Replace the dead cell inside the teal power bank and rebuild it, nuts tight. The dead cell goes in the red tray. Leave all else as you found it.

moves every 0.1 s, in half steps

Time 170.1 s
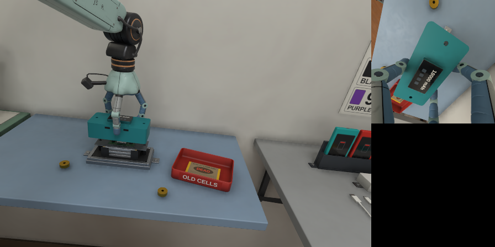C526 R466573401500600499501501600081t500441646i537524646m464523646e435488321

R501522522
R499526507
R500522500
R500518500
R500512500
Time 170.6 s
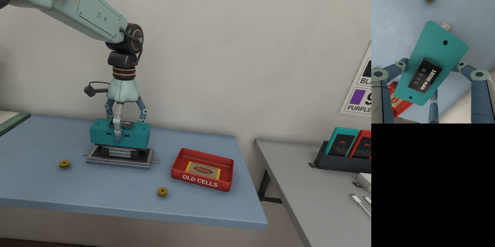C526 R466579403500600500501500600081t500440646i538523646m465522646e436492325

R499508498
hold
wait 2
R503502501
R504506500498498501500
R504510500
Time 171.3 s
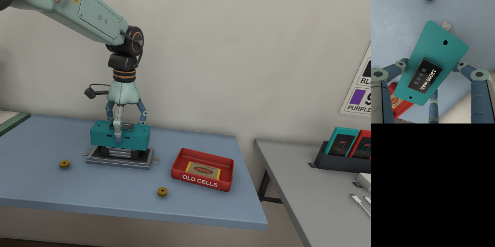C526 R466580402500600499501501600081t500440646i538523646m465522646e436493325

R503510501
R501510502
R500510500
R500512500
R500510500
